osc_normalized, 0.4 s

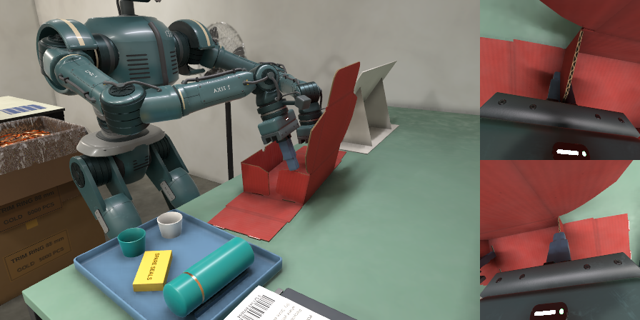R 570 3 101, 37 6 -93, 13 -99 -1, 0. L 519 248 17, 20 1 -98, 6 -100 1, 2. Base. Camera 934 -671 401, -57 74 -35, 80 60 -3

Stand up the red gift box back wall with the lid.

[-0.003, 0.000, -0.005, 0.000, 0.000, 0.000, 0.99, 0.001, 0.003, 0.007, 0.002, -0.006, 0.005, 0.75, 0.000, 0.000, 0.000]
